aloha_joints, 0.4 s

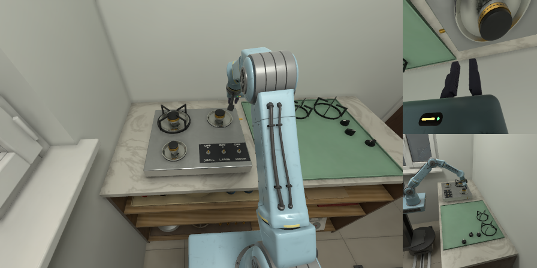R joints -6 41 -9 82 -4 45 -14, 710 3 1025, 33 -2 -94, 4 100 0, 19. Torso joints 554. Base. Camera 20 181 1542, 68 -4 -73, -5 -100 0
[-0.106, 0.713, -0.158, 1.432, -0.067, 0.777, -0.247, 0.26, 0.554, 0.000, 0.000, 0.000]

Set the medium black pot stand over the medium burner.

[-0.054, 0.793, -0.271, 1.318, -0.046, 0.833, -0.092, 0.26, 0.554, 0.000, 0.000, 0.000]
